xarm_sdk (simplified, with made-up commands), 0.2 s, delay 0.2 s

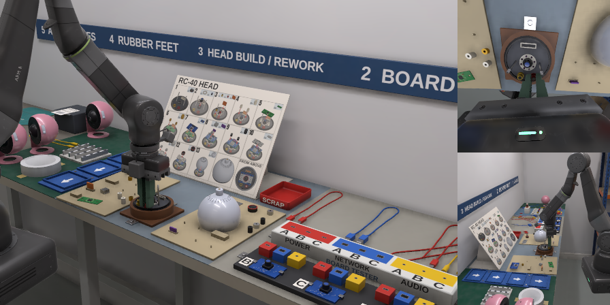R 365 -234 48, 0 0 -100, -3 -100 0, 9. Base. Camera -630 -959 596, 84 43 -33, 45 -89 1
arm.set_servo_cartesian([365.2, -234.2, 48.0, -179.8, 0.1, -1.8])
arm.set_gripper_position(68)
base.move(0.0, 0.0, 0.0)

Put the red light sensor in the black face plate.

arm.set_servo_cartesian([365.1, -234.4, 48.7, -179.8, 0.1, -1.8])
arm.set_gripper_position(107)
